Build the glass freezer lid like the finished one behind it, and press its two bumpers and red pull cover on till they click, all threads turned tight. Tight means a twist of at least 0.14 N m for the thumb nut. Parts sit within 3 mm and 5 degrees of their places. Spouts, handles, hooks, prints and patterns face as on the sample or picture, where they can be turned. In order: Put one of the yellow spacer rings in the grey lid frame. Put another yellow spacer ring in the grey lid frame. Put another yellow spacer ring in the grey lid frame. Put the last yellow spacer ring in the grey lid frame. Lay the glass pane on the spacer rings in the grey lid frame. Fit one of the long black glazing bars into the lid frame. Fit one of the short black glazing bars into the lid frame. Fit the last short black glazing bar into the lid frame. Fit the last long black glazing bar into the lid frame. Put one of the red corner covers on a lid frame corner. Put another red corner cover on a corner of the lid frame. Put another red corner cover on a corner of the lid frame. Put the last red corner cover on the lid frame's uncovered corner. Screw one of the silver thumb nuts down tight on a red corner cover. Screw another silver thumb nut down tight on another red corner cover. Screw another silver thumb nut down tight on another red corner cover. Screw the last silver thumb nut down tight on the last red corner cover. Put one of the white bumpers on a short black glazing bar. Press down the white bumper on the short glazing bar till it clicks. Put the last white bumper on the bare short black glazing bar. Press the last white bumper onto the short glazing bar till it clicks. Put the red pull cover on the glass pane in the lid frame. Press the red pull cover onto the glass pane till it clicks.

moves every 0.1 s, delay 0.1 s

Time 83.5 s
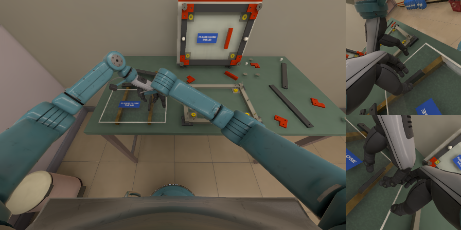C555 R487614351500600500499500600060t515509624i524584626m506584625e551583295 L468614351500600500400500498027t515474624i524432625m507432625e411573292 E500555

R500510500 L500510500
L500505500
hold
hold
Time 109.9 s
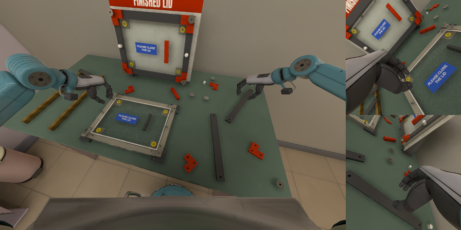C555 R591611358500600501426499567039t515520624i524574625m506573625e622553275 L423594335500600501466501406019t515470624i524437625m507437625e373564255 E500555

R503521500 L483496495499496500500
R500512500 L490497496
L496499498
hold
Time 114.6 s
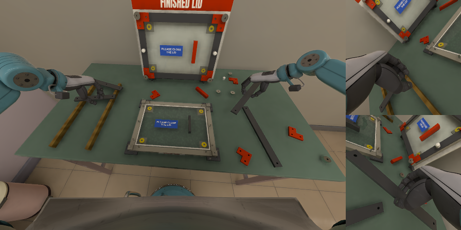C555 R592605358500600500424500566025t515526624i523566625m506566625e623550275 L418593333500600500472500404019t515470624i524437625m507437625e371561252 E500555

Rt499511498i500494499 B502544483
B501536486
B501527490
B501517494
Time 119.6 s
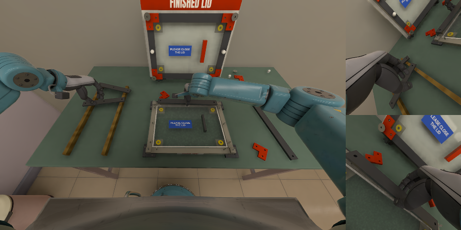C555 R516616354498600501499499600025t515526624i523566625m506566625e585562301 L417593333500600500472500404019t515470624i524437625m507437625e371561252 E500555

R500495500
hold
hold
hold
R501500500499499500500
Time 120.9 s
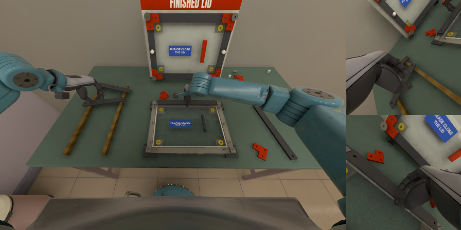C555 R516618354498600498497501600025t515526625i523566625m506566625e585563300 L417593333500600500472500404019t515470624i524437625m507437625e371561252 E500555

R500506500
R500506500
R500504499
R501504499
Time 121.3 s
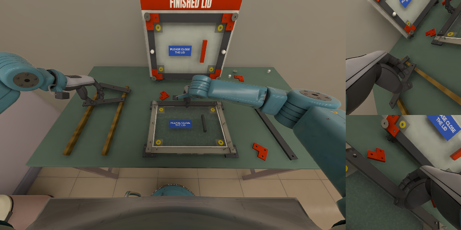C555 R516620355498600499497501600025t515526625i523566625m506566625e585564300 L417593333500600500472500404019t515470624i524437625m507437625e371561252 E500555

hold
R500500500
hold
hold
hold
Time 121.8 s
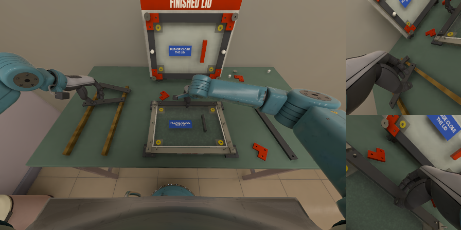C555 R516620354498600498497502600025t515526625i523566625m506566625e585564300 L418593333500600500472500404019t515470624i524437625m507437625e371561252 E500555

Rt500512497i500495499
hold
Rt500509498i500496499m500496499
Rt500503500i500498500m500499500
Rt500499500i499500500m500501500
Rt500499500i499501500
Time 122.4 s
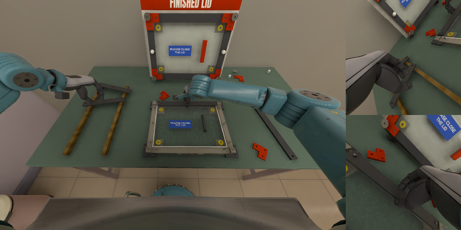C555 R516620354498600498497501600027t515525625i524567625m506567625e585564300 L417593333500600500472500404019t515470624i524437625m507437625e371561252 E500555

Rt500498500i500502500m500502500
Rt500498500i500503500m500502500
Rt500497500m500502500
Rt500497500i500501500
Rt500497500
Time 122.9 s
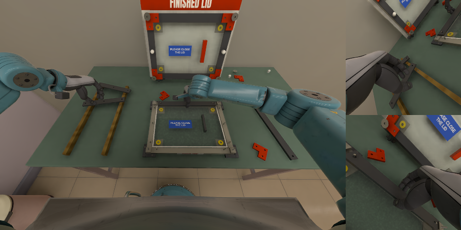C555 R516620354498600499497501600033t515522625i523570625m506570625e585564300 L417593333500600500472500404019t515470624i524437625m507437625e371561252 E500555

hold
R501498500 L499501502t500502500i500497500m500497500
R501487499 L495506509500496500500t500508500i500491500m500491500
R503475499500498500500t500501500m500501500 L489511518500492500500t500509500i500490500m500490500
R513466496500496500500i500501500 L485515525500488500500
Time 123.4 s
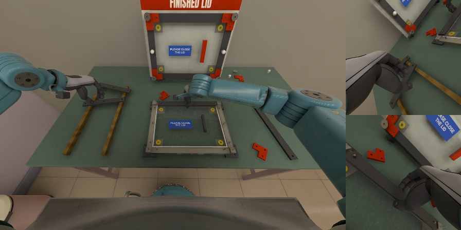C555 R516617354498600499497501600035t515520625i523570625m506570625e586562300 L416595336500600500475500403029t515475624i524431625m507431625e372563254 E500555

R525463493500494500500t500502500 L483517528500484500500
R538471488500493499500i501501500 L483519529501482500500
R546481486500493499500e545484476 L483520528501482501500
R550488484500493500500e547485469 L485524524500483501500
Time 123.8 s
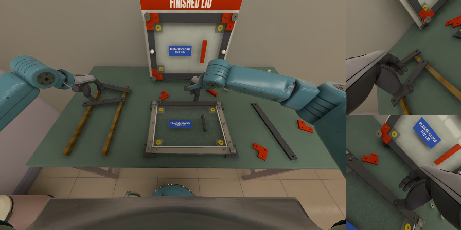C555 R526604351499600499489501599034t515522625i523571625m506571625e597556297 L410601346501600500495500400038t515479624i524426625m507426625e376568258 E500555

R550489484500492500500 L489525518500485500500
R550490484500492500500 L493523511501489500500
R550490484500493500500 L497520504501494501500
R550490484500493499500 L499512501
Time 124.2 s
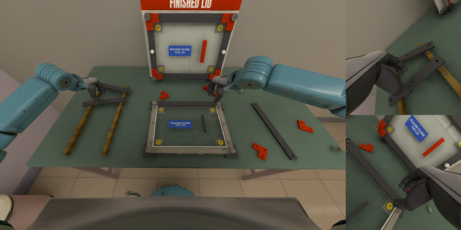C555 R550599345499600500477500597034t515522625i524571625m506571625e620550278 L404612354501600500517500401038t515480624i524426625m507426625e381574263 E500555

R549490485500493499500 L500504500
R544491487500494500500
R538493489500496500500
R529494491
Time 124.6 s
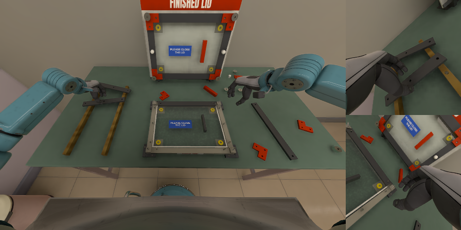C555 R570595339499600501468499595034t515522625i524571625m506571625e630545262 L404614354500600500518500402038t515480624i524426625m507426625e381575263 E500555

R521496493500499500500
R512498496
hold
hold
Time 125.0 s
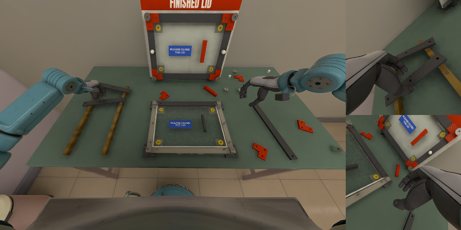C555 R577594337499600501467499594034t515522625i524571625m506571625e632544257 L404614354500600500518500402038t515480624i524426625m507426625e381575263 E500555

hold
L500503500
L500506501
L500509501
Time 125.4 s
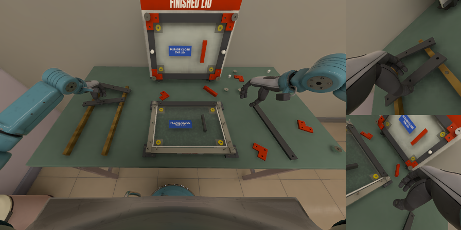C555 R577594337500600501467499594034t515522625i524571625m506571625e632544257 L404615354500600500518500402038t515480624i524426625m507426625e381575263 E500555

L500510500
L500508500
L500505500t500496500i500503500m500502500
L500503500t500494500i500505500m500505500
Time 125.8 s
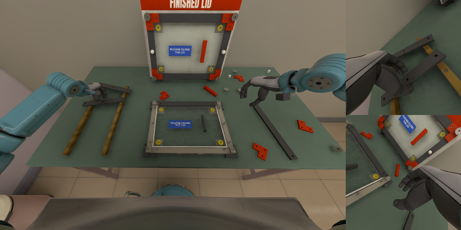C555 R577594337500600501467499594034t515522625i524571625m506571625e632544257 L404618355500600500518500402037t515479624i524427625m507426625e382576262 E500555

L500502500i500505500
L500501500t500495500i500505500m500505500
Lt500496500i500505500m500505500
Lt500501500i500501500m500502500
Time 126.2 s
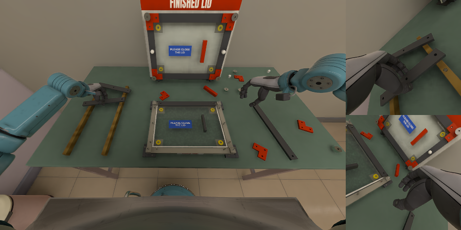C555 R577594337500600501467499594034t515522625i524571625m506571625e632544257 L404619355500600500518500402027t515474625i524432626m507432625e382576262 E500555

Lt500495498i499502499
Lt501489497i499504498m499503498
Lt501485496i499506498m499505498
Lt501487497
L501494500
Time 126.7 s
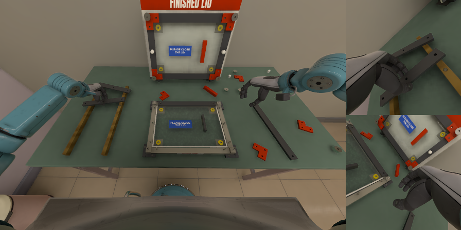C555 R577594337500600501467499594034t515522625i524571625m506571625e632544257 L404619354500600500518500402025t515473624i524432625m506432625e382576262 E500555

L501482499500501500500
L504474498500505500500
L509474495500512500500
L516479493500517500500
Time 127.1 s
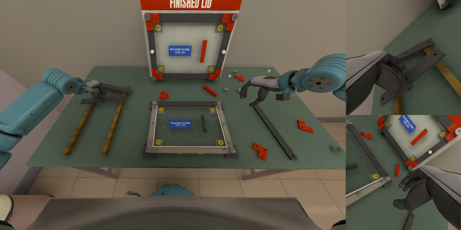C555 R577594337500600501467499594034t515522625i524571625m506571625e632544257 L405613354500600500515500401025t515473624i524432625m506432625e381574263 E500555

L521485490500519500500
L524491489500519500500
L526496488500519500500
L527499487500519499500
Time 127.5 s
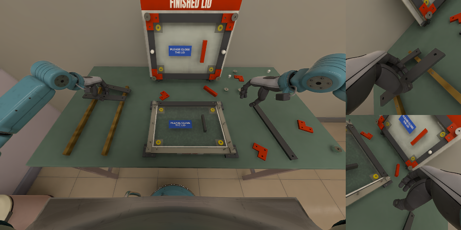C555 R577594337500600501467499594034t515522625i524571625m506571625e632544257 L415606350500600501485500401025t515473624i524432625m506432625e379571262 E500555

L526500487499519499500
L526500487499518500500
L526500488500518500500
L527500488500519500500
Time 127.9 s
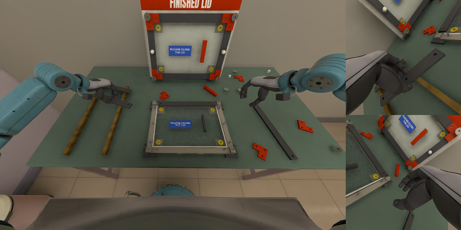C555 R577594337500600501467499594034t515522625i524571625m506571625e632544257 L426606344500600500459500409025t515473624i524432625m506432625e379572262 E500555

L526500488500519500500
L526500487500518500500
L526500487500518499500
L526500487499519499500
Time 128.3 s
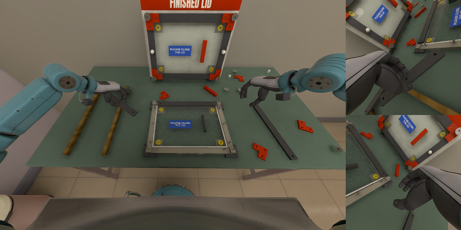C555 R577594337500600501467499594034t515522625i524571625m506571625e632544257 L437606339500600501436500423025t515473624i524432625m506432625e381573264 E500555

L526500488499519500500
L526499488500518500500
L527500488500518500500
L527500487500519500500
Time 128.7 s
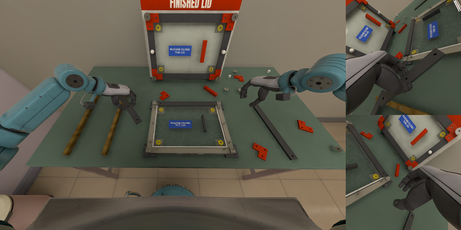C555 R577594337500600501467499594034t515522625i524571625m506571625e632544257 L448606334500600500417500444025t515473624i524432625m506432625e385575268 E500555

L526500488500519500500
L526500488500518500500
L526500487500518500500
L526500487500519500500
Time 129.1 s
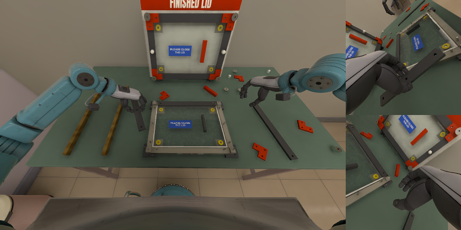C555 R577594337500600501467499594034t515522625i524571625m506571625e632544257 L460606329500600501405500468025t515473624i524432625m506432625e391577274 E500555

L526502488499519500500
L525506488499517500500
L523512489500513499500
L518516491500508499500
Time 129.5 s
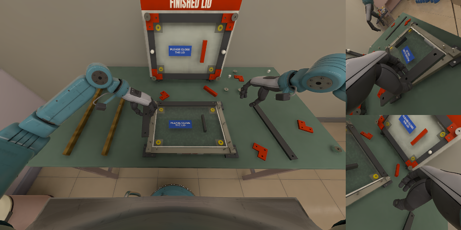C555 R577594337500600501467499594034t515522625i524571625m506571625e632544257 L470608324500600500400500494025t515473624i524432625m506432625e397579279 E500555

L510518495t500488497
L503515498500501500500
hold
L500502500
